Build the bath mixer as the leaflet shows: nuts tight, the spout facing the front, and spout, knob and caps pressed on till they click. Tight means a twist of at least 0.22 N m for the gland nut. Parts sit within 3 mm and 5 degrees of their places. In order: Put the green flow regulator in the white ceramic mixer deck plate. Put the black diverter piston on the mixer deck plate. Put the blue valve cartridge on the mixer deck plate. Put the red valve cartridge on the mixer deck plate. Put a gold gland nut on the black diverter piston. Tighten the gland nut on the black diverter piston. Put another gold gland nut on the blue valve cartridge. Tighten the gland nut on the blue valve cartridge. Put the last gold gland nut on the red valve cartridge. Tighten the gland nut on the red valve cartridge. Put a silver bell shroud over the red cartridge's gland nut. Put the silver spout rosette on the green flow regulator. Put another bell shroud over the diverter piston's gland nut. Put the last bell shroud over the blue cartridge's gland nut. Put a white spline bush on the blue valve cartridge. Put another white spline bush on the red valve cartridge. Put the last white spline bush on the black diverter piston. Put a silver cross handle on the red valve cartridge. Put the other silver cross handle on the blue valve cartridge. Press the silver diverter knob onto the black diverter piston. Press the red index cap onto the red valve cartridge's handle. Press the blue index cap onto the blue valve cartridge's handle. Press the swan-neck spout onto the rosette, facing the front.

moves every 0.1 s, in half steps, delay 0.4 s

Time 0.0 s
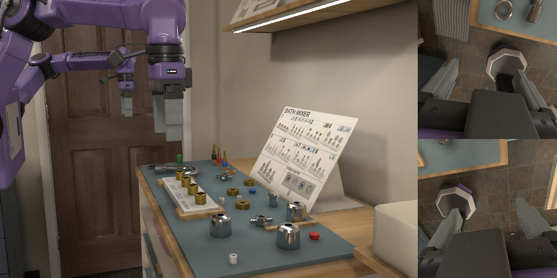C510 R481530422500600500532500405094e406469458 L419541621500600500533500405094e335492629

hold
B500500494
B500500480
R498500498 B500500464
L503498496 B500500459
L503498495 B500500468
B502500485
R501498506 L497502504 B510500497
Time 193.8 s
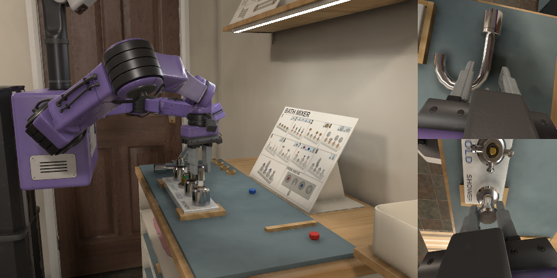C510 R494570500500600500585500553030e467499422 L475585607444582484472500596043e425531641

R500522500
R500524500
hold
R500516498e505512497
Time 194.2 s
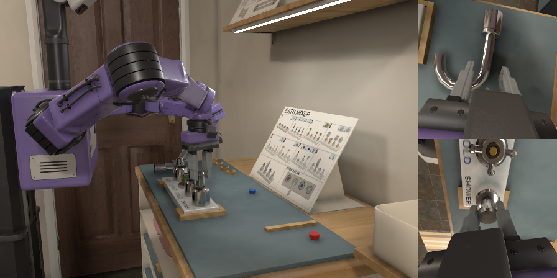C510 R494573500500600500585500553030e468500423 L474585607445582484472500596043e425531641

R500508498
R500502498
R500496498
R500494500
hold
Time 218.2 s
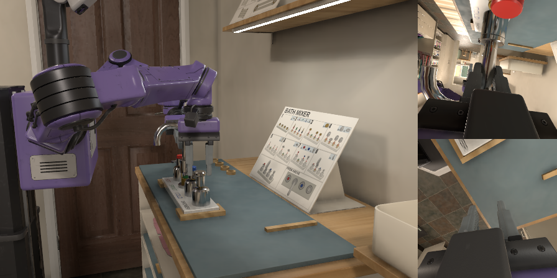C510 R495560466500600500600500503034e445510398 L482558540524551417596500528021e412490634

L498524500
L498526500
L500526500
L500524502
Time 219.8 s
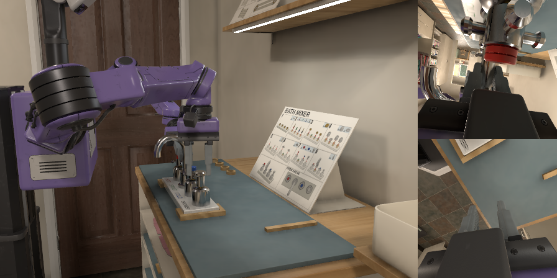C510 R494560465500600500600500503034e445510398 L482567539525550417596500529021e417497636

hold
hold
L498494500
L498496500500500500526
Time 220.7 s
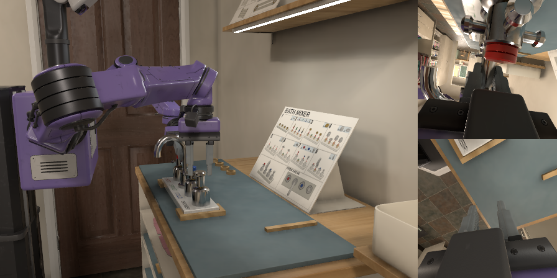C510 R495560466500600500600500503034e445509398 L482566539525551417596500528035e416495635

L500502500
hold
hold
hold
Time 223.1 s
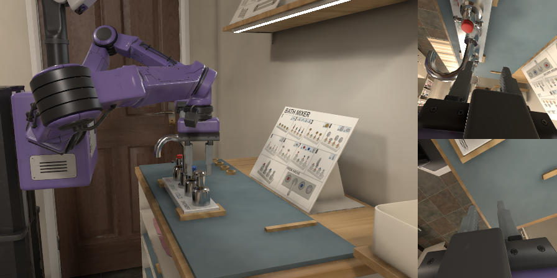C510 R495560466500600500600500503034e445510398 L488550564516582446596500528047e405469613

hold
hold
hold
hold
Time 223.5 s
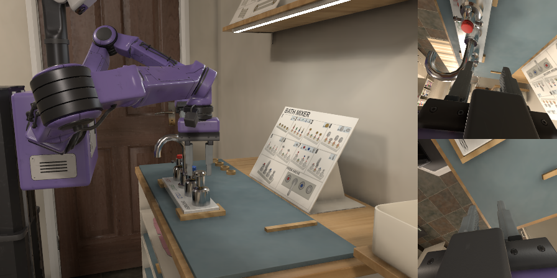C510 R495560466500600500600500503034e445510398 L488550564516582446596500528047e405469613

hold
hold
hold
hold
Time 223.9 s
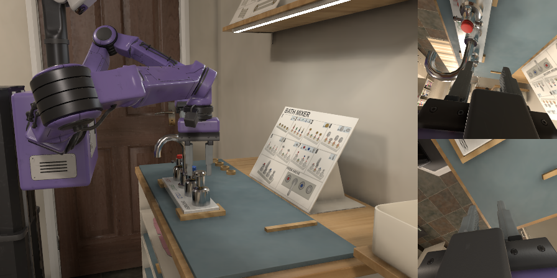C510 R495560466500600500600500503034e445510398 L488550564516582446596500528047e405469613

done
